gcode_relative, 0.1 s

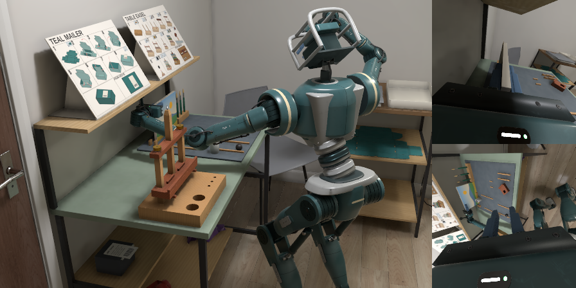R 384 -162 371, 29 50 -81, -41 -70 -58, 24. L 612 476 173, 68 -73 -4, -73 -69 -1, 13. Base. Camera -1307 1185 835, 81 -43 -39, -47 -88 -3

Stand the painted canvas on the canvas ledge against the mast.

T2 G91 G1 X0.0 Y0.0 Z3.1 A0.3 B0.3 C0.0 S0.1
